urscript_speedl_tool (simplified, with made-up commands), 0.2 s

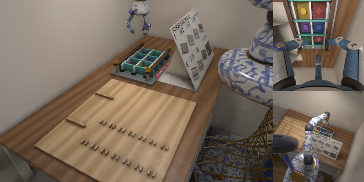R 16 337 982, 0 100 0, -53 0 85, 59, tips 0 -38 139, 32 19 139, -32 18 139. Base. Camera 522, -1 59 81, 100 2 0

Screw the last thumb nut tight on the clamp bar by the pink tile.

halt
